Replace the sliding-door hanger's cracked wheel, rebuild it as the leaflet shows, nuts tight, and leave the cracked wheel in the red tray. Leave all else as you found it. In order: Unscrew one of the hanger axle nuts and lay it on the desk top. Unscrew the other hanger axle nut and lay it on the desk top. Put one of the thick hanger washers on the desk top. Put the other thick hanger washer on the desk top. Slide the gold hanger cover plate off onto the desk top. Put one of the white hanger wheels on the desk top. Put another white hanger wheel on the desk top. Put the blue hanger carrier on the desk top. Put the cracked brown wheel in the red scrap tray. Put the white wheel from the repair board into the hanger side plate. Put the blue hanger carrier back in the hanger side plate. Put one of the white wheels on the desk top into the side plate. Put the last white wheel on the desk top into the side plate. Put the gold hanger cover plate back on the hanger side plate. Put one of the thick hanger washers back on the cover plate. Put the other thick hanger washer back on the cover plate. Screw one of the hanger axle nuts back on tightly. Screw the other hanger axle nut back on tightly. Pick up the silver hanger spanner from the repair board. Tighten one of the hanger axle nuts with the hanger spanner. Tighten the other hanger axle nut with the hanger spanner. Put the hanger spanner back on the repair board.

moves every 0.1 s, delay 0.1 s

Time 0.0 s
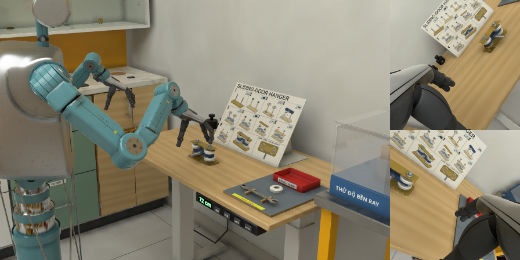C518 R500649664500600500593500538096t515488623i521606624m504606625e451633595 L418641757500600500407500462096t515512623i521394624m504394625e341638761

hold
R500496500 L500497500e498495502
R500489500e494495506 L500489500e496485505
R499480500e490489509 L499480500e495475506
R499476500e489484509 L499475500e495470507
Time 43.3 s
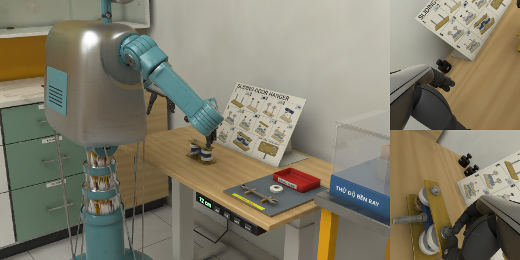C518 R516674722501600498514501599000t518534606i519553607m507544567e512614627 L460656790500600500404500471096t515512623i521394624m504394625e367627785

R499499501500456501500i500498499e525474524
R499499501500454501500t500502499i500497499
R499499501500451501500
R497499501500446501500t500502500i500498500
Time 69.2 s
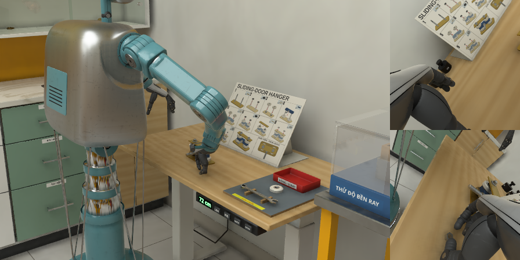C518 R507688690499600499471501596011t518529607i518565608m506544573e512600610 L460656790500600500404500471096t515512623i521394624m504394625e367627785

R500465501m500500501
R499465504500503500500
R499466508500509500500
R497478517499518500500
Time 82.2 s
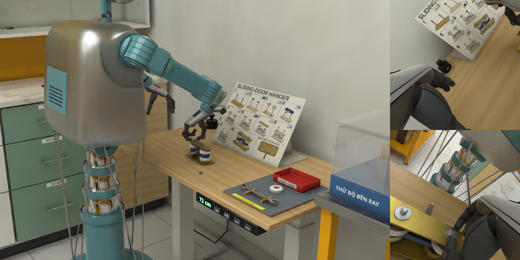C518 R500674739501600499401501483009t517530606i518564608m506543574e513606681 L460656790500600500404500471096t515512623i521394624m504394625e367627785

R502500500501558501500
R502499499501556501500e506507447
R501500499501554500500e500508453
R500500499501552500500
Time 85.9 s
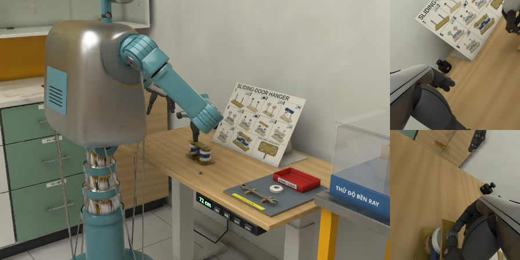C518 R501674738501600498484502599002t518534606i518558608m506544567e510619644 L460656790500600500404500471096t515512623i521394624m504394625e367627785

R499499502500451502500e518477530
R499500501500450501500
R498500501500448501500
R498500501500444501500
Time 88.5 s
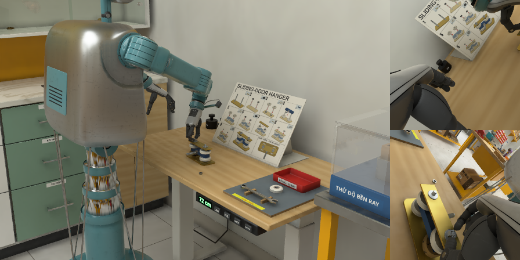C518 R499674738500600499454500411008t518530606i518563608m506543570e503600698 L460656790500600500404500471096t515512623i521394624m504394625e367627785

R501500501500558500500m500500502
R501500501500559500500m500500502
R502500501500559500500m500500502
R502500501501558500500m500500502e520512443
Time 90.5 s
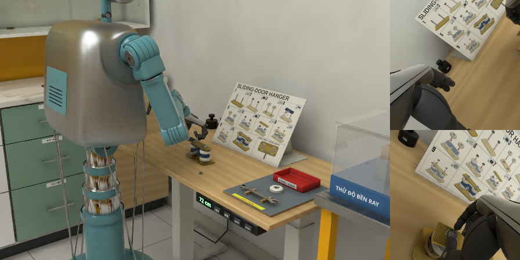C518 R501674738499600500598501518008t517530606i518564608m506543574e480637660 L460656790500600500404500471096t515512623i521394624m504394625e367627785

hold
hold
hold
Rt500505500i500495500
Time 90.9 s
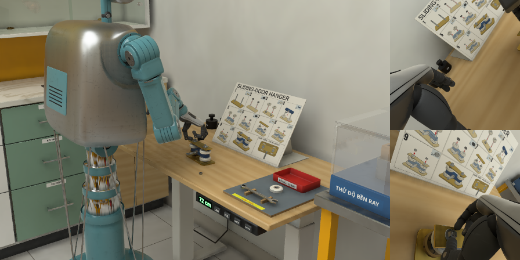C518 R500674737500600500600500498008t517530606i518564608m506543574e476638665 L460656790500600500404500471096t515512623i521394624m504394625e367627785

hold
Ri500495500
Rt500497500i500495500
Rt500497500i500499500
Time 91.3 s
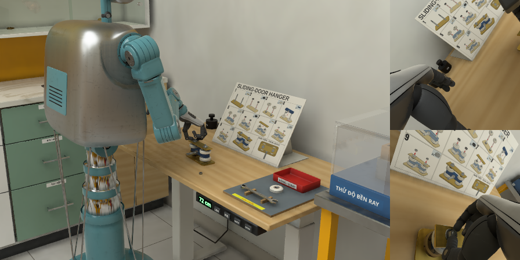C518 R500674737500600500600500498003t517533607i518559608m506543574e476638665 L460656790500600500404500471096t515512623i521394624m504394625e367627785

Rt501500499i501498499m500501499
Ri501498498m500500497
Rt501503499i501497498m500500497
Rm500500497
Rt500502499i500497499m500500497
R501500501500487500500m500500497
R502501502500465500500m500500497e527497470
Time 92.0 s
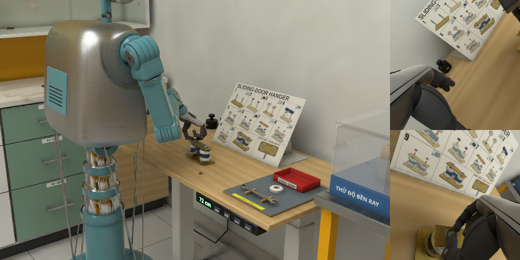C518 R500674737500600499600500498002t518534606i519558608m506543570e476638665 L460656790500600500404500471096t515512623i521394624m504394625e367627785

R502501501500448500500
R502500501500442500500m500501498
R501500502500441501500e548476463
R501500502500441501500
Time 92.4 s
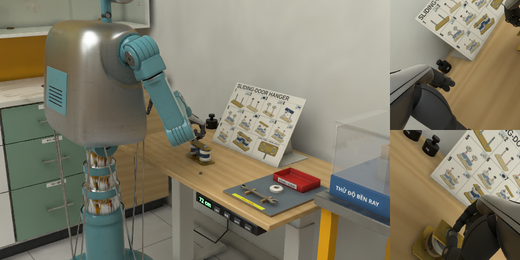C518 R501674738501600499580500560002t518534606i518558608m506544567e489634651 L460656790500600500404500471096t515512623i521394624m504394625e367627785

R500500502500442501500
R500500502500443501500
R500500502500445502500
R500500502500448502500
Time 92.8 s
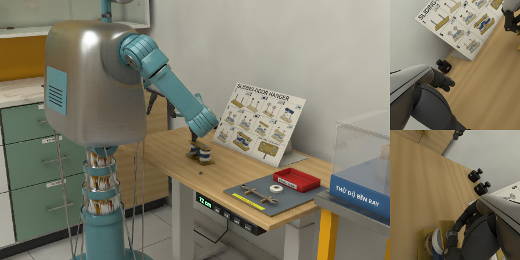C518 R501674738502600498508501600002t518534606i518558608m506544566e509621643 L460656790500600500404500471096t515512623i521394624m504394625e367627785

R499500502500450502500
R499500502500450501500
R499500502500449501500
R498500501500447501500
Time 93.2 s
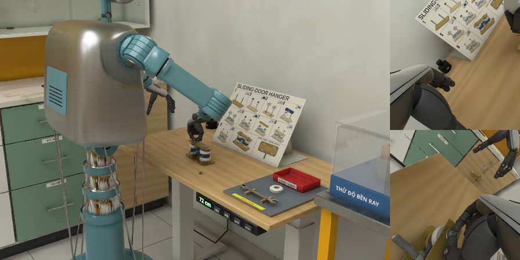C518 R500674739501600499438502578002t518534606i518558608m506544566e518610653 L460656790500600500404500471096t515512623i521394624m504394625e367627785

R498500501500443501500
R497500501499441501500e489487560
R497500500499441501500
R497500499499441500500e479484557
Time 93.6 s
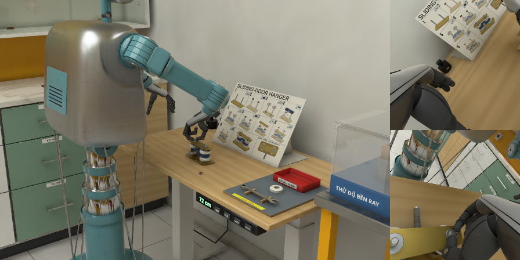C518 R500674739501600500400501509002t519534606i518558608m506544566e516606674 L460656790500600500404500471096t515512623i521394624m504394625e367627785

R498499499499441500500
R498499499499441500500
R499500499499441500500
R499500499499458499500
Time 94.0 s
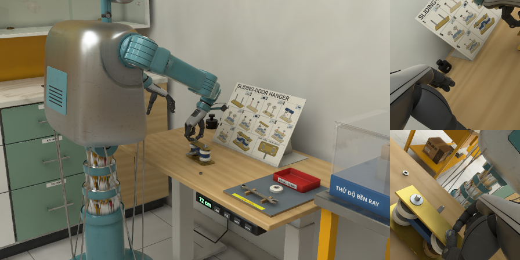C518 R499674738500600500428500431002t519534606i518558608m506544566e506601694 L460656790500600500404500471096t515512623i521394624m504394625e367627785

R499499499499481499500
hold
R500500500
hold
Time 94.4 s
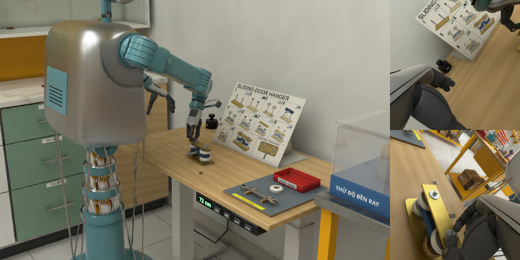C518 R499674738500600500459500409002t519534606i518558608m506544566e503600699 L460656790500600500404500471096t515512623i521394624m504394625e367627785

Rt499502499
Rt499501500i500499500
Rt500499500i500501500
hold
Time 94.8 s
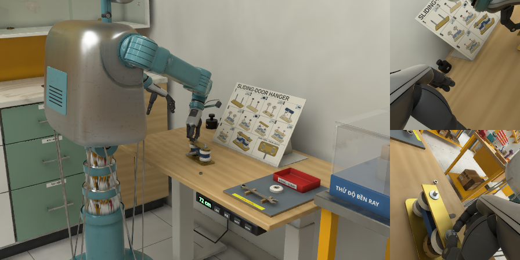C518 R499674738500600499459500409002t518534606i518558608m506544566e503600699 L460656790500600500404500471096t515512623i521394624m504394625e367627785

Rt500498500i500502499
Rt500497500i500502500
Rt500497500i500503500
Ri499503500m500500502
Rt499500500m500499505
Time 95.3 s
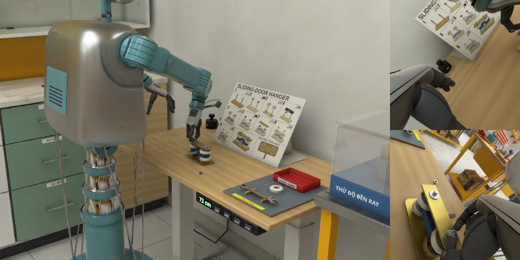C518 R499674738500600499459500409008t518530606i518561608m506544566e503600699 L460656790500600500404500471096t515512623i521394624m504394625e367627785

R500500500500517500500m500500506
R500500501500540500500m500500505
R501501501500554500500m500500502
R502501502501558500500m500500502e525509461
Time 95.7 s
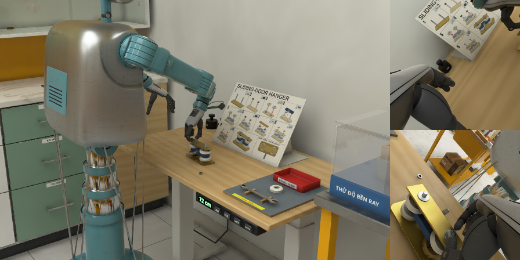C518 R499674738501600499428500430008t518530606i518563608m506544572e505601696 L460656790500600500404500471096t515512623i521394624m504394625e367627785

R502500501501559499500m500500502
R502500501500559500500
R502500501501559500500e519511443
R502500500501558500500
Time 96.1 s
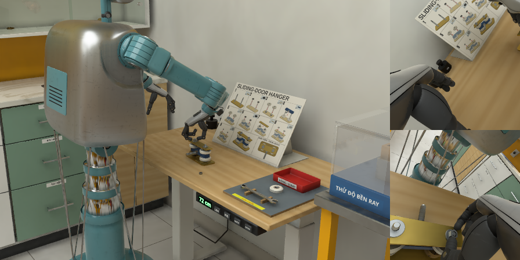C518 R500674739501600499400501509008t518530606i518563608m506544574e515606677 L460656790500600500404500471096t515512623i521394624m504394625e366627785

R501499499501556500500
R501500499501553500500
R501500500502551500500e498509459
R500500500502549500500
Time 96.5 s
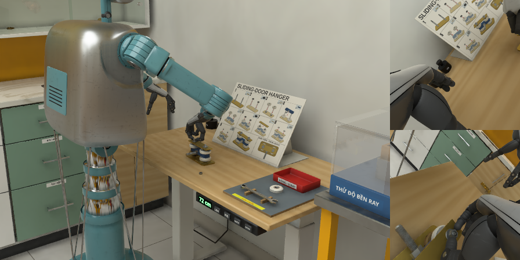C518 R501674739501600498438502578008t518530606i518563608m506544574e519609656 L460656790500600500404500471096t515512623i521394624m504394625e366627785

R500499499501547500500
R500499499501548499500
R500500499501552499500
R499500499501555499500
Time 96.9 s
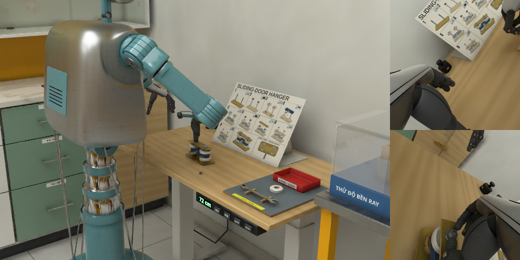C518 R501674738500600498505502600008t517530606i518563608m506544574e514616644 L460656790500600500404500471096t515512623i521394624m504394625e367627785

R500500499500557499500
R500500499500559498500
R499500499500559498500
R498500499500559498500
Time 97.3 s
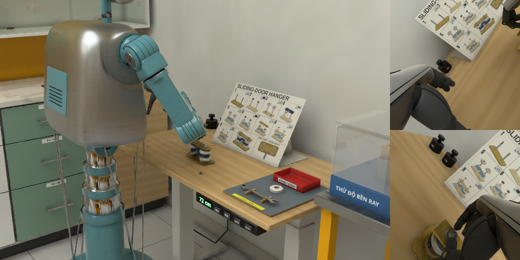C518 R501674738499600500578501563008t517530606i518563608m506544574e496631648 L460656790500600500404500471096t515512623i521394624m504394625e367627785

R498500499499558499500
R497500499499542499500e471504536
R497500500499519499500
hold
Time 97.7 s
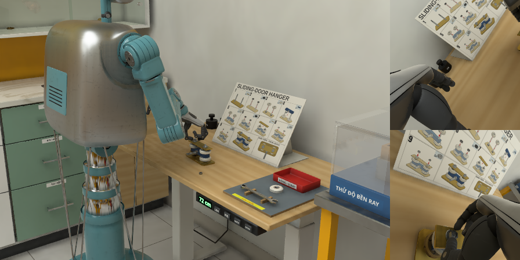C518 R501674737500600500600500499008t517530606i518563608m506544574e479637664 L460656790500600500404500471096t515512623i521394624m504394625e367627785

R500500500
R500500500
hold
Rt500504500i500496500
Rt500505500i500495500
hold
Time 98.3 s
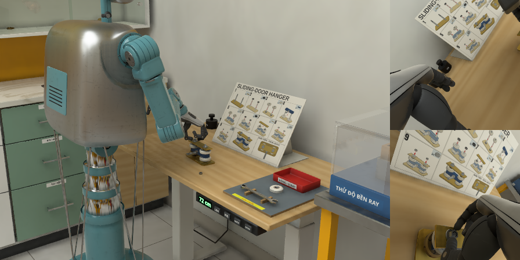C518 R500674737500600500600500498007t517531606i518563608m506544574e478637665 L460656790500600500404500471096t515512623i521394624m504394625e367627785

Rt500498500i500495500
Ri501495500
Rt500500499i500498499
R500500500500493500500t501502499i501498498m500500497
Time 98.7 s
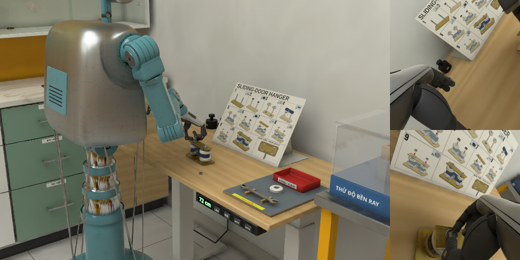C518 R501674737500600500600500498004t517531606i518557609m506544574e478637665 L460656790500600500404500471096t515512623i521394624m504394625e367627785

R501500501500471500500i500499498
R501500501500451500500t500503499i500497498m500500497
R501500501500443501500m500500497e544485456
R501500501500441501500m500500497
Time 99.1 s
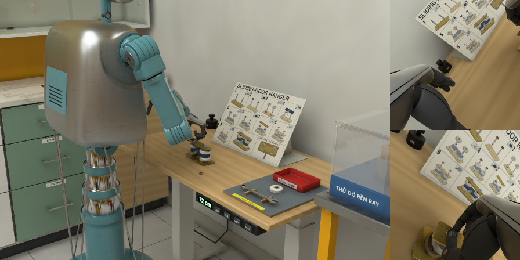C518 R501674738501600499589500545003t518533606i518558607m506544571e485636656 L460656790500600500404500471096t515512623i521394624m504394625e367627785

R501500502500441501500m500500497
R500499502500442501500i501497499m500500497
R500499501500444501500e544462491
R500499501500446502500
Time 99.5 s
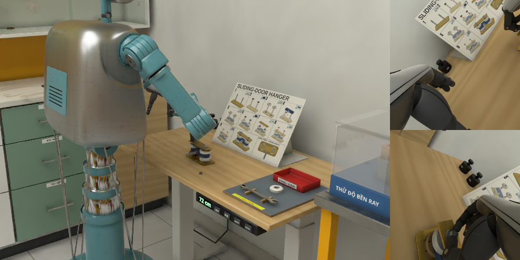C518 R501674738502600498524501597002t518534606i519558608m506544567e505625644 L460656790500600500404500471096t515512623i521394624m504394625e367627785

R500500501500449502500
R500500502501452502500
R499499502500453502500
R499499501500452501500
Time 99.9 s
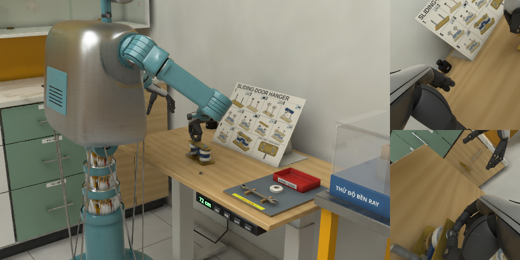C518 R501674739501600499453501588002t518534606i519558608m506544566e518610648 L460656790500600500404500471096t515512623i521394624m504394625e367627785

R499500501500450501500
R498500501500446501500
R498499501500443501500
R498500500499442500500e486488559
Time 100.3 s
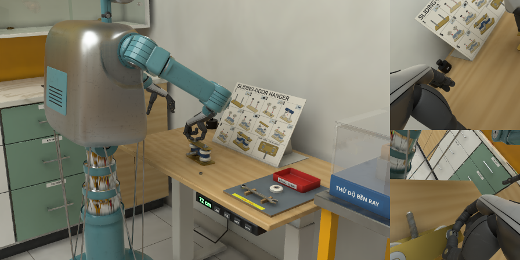C518 R500674739500600500405500532002t518534606i519558608m506544566e519607664 L460656790500600500404500471096t515512623i521394624m504394625e367627785

R498500500499441500500
R498499499499441500500e477485555
R498499499500441499500
R499500499500441499500
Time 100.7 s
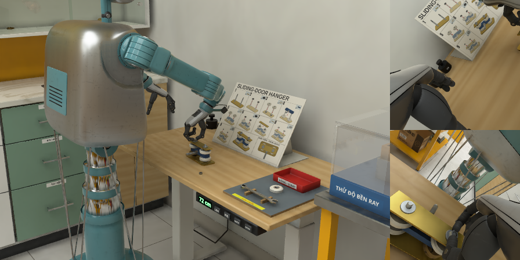C518 R499674738499600500414499449002t518534606i519558608m506544566e511602688 L460656790500600500404500471096t515512623i521394624m504394625e367627785

R499500499499446499500
R499500499499467499500
hold
R500500500500498499500
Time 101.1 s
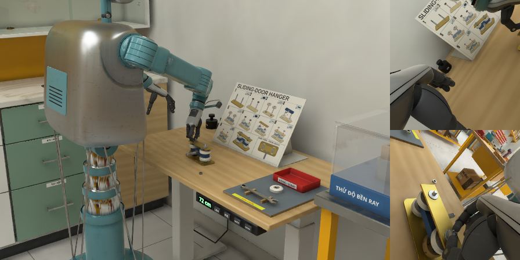C518 R499674738499600500459499409002t518534606i519558608m506544566e503599699 L460656790500600500404500471096t515512623i521394624m504394625e367627786

R500500500
Ri500498499
Rt500501500i500499500
Rt500499500i500501500
Rt500498500i500501500
Rt500497500i500502499
Rt500497501i500503500
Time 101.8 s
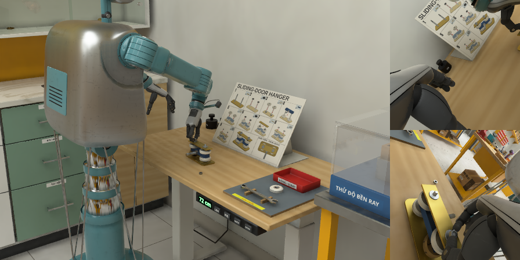C518 R499674738500600500459500409004t518532606i519559608m506544566e503599699 L460656790500600500404500471096t515512623i521394624m504394625e367627785

Rt500497500i500503500
Rt500500499i500503500m500500503
R500500500500505500500i499502500m500500505
R500500501500526500500t500501500m500500506
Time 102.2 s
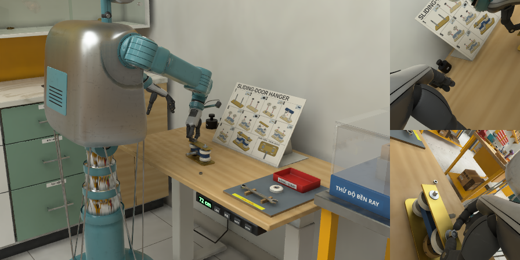C518 R499674738500600500459500409008t518530606i519562608m506544568e503599699 L460656790500600500404500471096t515512623i521394624m504394625e367627785

R501500501500547500500
R501501501500557500500m500500503e522507468
R501500501500558500500
R501500501500559500500
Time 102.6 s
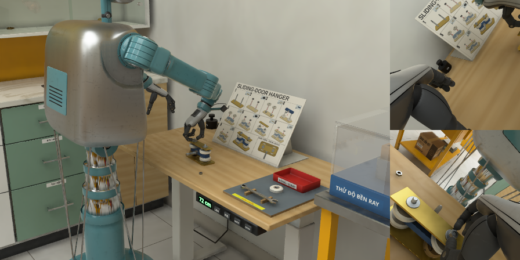C518 R499674739501600499411500455008t518530606i518563608m506543573e509602691 L460656790500600500404500471096t515512623i521394624m504394625e367627785

R502500501501559500500
R503500501501559500500e518509441
R502500500501558500500
R501500499501555500500
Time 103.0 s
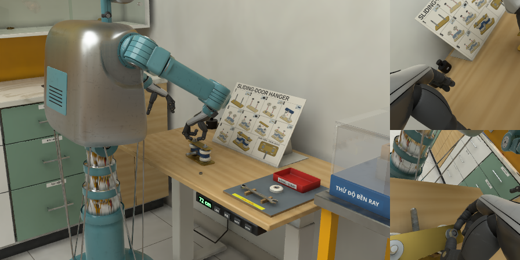C518 R500674739501600499408502538008t518530606i518563608m506543574e518606669 L460656790500600500404500471096t515512623i521394624m504394625e366627785

R500499499501552500500
R500499500501549500500e492515462
R500500499501547500500
R500500499501548500500e478526475
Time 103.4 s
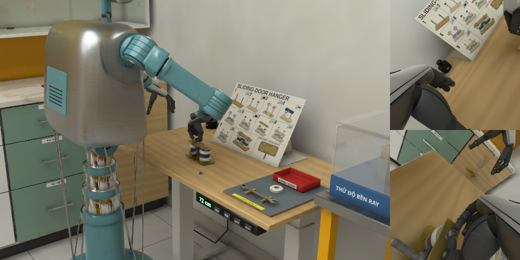C518 R501674739500600498459502591008t518530606i518563608m506543574e519610650 L460656790500600500404500471096t515512623i521394624m504394625e366627785

R500500499501550499500
R500500499501553499500
R500500499501556498500
R500500499500558498500
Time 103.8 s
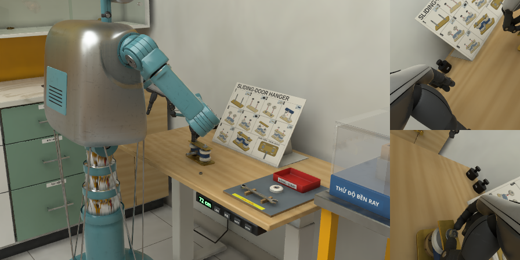C518 R501674738499600499532501595008t518530606i518563608m506543574e507622643 L460656790500600500404500471096t515512623i521394624m504394625e366627785

R500500499500559499500e453531529
R499500499500560499500
R498500499499560498500
R497499499499554498500e462508545
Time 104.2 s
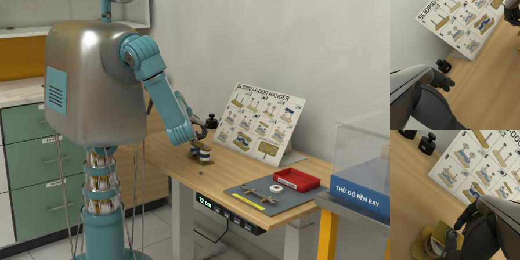C518 R501674737499600500593501537008t518530607i518563608m506543574e488635653 L460656790500600500404500471096t515512623i521394624m504394625e367627785

R498499499499532499500
R499500500499511499500
hold
hold
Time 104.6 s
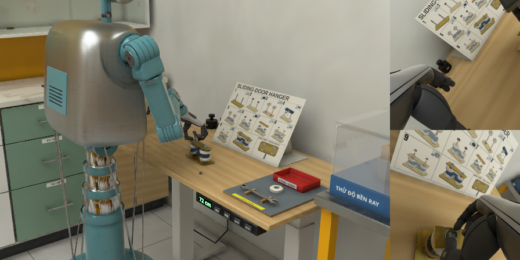C518 R501674737500600500600500498008t518530607i518563608m506543574e478637665 L460656790500600500404500471096t515512623i521394624m504394625e367627785

Rt500504500i500496500
Rt500505500i501495500
Ri501495500
Rt500499500i501495500
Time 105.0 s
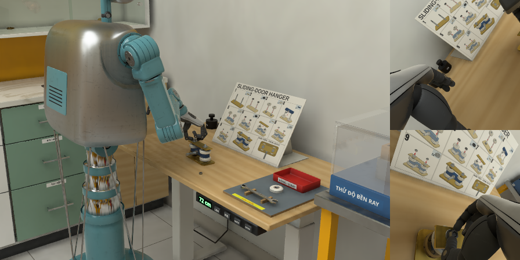C518 R500674737501600500600499499004t518533607i518560608m506543574e478637665 L460656790500600500404500471096t515512623i521394624m504394625e367627785

Ri500495500
Rt500500499i500499499
Rt500503498i500499498m500500498
Rm500500497
R500500500500495500500t500504499i500497499m500500497
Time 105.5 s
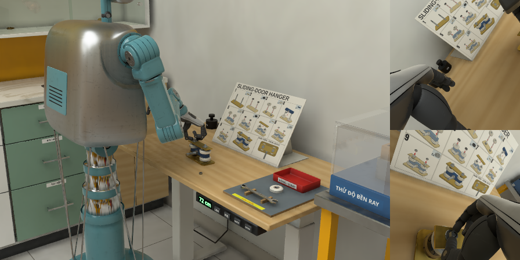C518 R500674737501600499600499499003t518532606i519557608m506544574e478637665 L460656790500600500404500471096t515512623i521394624m504394625e367627785

R501500501500474501500m500500497
R502500501500453501500t500502499m500500497
R502500501500444501500m500500497e543487456
R501500502500441501500m500500497
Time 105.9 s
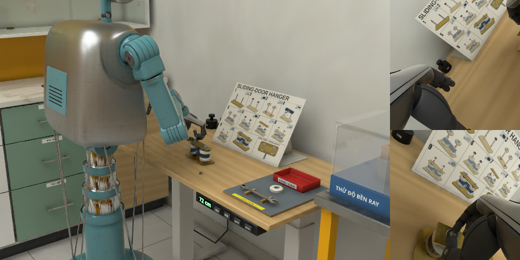C518 R501674738500600499594500533002t518533607i518557608m507544570e484636657 L460656790500600500404500471096t515512623i521394624m504394625e366627785

R500500502500441501500
R500499502501441501500e547466477
R500500502501442502500
R500500501500444502500
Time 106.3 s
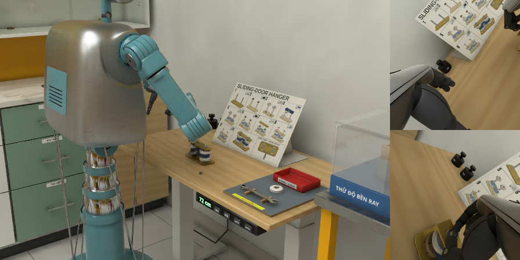C518 R501674738501600498536501593002t518533606i518557608m507544567e504625644 L460656790500600500404500471096t515512623i521394624m504394625e367627785

R500499501500448502500
R500499501501451502500
R499500501501452501500
R499500501500452501500
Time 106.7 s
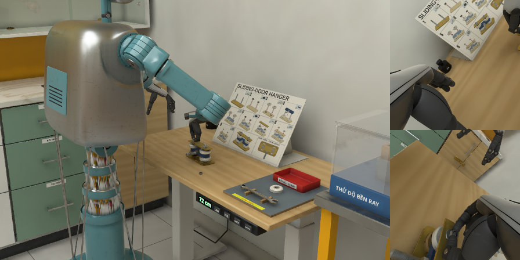C518 R500674738501600499461501592002t518534606i518558608m507544567e518611648 L460656790500600500404500471096t515512623i521394624m504394625e367627785

R499499501500450501500
R498500501500447501500
R498500501500443501500
R498499500500441500500
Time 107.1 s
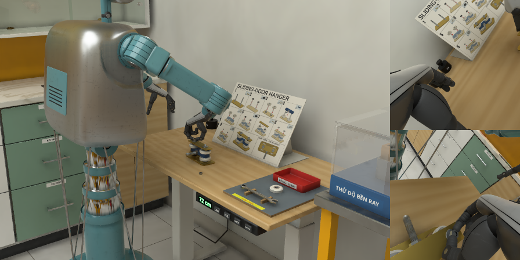C518 R500674739500600500409500542002t518534606i518558608m507544567e518608664 L460656790500600500404500471096t515512623i521394624m504394625e367627785

R498499500500441500500e482485559
R498500499499441500500
R498500499500441499500e476485548
R499500499500441499500
